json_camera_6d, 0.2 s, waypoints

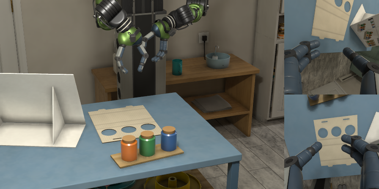R -36 -96 1748, 8 99 13, -96 11 -24, 39, tips 0 -28 145, 12 27 147, -12 27 147. L 32 -165 1974, -43 90 -7, -75 -39 -54, 46, tips 0 32 146, 12 -31 147, -12 -31 147. Base. Camera 807, -1 -93 -37
{"right": {"position": [-0.036, -0.096, 1.748], "rotation": [0.251, 0.109, -0.962, -0.965, 0.109, -0.239], "gripper": 0.039, "thumb": [0.000, -0.028, 0.145], "index": [0.012, 0.027, 0.147], "middle": [-0.012, 0.027, 0.147]}, "left": {"position": [0.032, -0.165, 1.974], "rotation": [0.509, 0.178, -0.842, -0.748, -0.392, -0.535], "gripper": 0.046, "thumb": [0.000, 0.032, 0.146], "index": [0.012, -0.031, 0.147], "middle": [-0.012, -0.031, 0.147]}, "base": [0.000, 0.000, 0.000]}

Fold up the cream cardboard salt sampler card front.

{"right": {"position": [-0.035, -0.096, 1.748], "rotation": [0.252, 0.108, -0.962, -0.965, 0.107, -0.240], "gripper": 0.039, "thumb": [0.000, -0.029, 0.145], "index": [0.012, 0.029, 0.147], "middle": [-0.012, 0.029, 0.147]}, "left": {"position": [0.033, -0.166, 1.974], "rotation": [0.509, 0.176, -0.842, -0.748, -0.394, -0.534], "gripper": 0.046, "thumb": [0.000, 0.032, 0.146], "index": [0.012, -0.031, 0.147], "middle": [-0.012, -0.031, 0.147]}, "base": [0.002, -0.007, 0.023]}
